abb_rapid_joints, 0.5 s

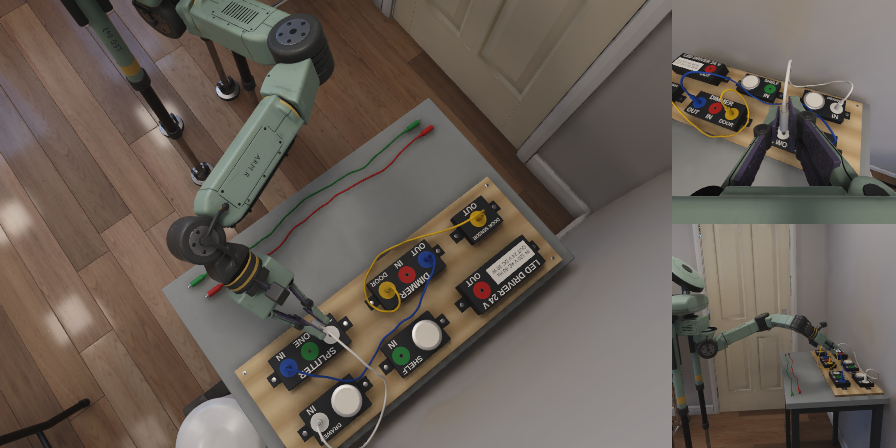R joints -22 109 87 87 124 89 -84, 915 -149 177, 75 28 -60, 34 -94 0, 11. Torso joints 571. Base. Camera 983 -157 1011, -21 16 -96, 60 80 0
MoveAbsJ [-22.3,109.0,86.7,86.8,123.9,89.3,-84.0], vmax, fine, tool0;
g_MoveTo 10.7;
Set_torso [571.0];
Set_base [0.0,0.0,0.0];

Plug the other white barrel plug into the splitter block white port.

MoveAbsJ [-28.7,102.7,97.8,98.2,145.8,75.0,-94.0], vmax, fine, tool0;
g_MoveTo 0.0;
Set_base [0.0,-0.1,0.0];
